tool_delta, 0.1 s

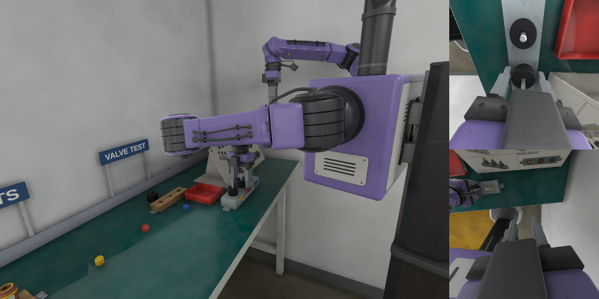R 209 71 993, 0 100 0, 41 0 91, 31. L 48 365 806, 0 100 0, -77 0 64, 54. Base. Camera 419, -1 27 96, 100 5 0

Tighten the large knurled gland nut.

R500500500 L501501500500500428500 B500500500
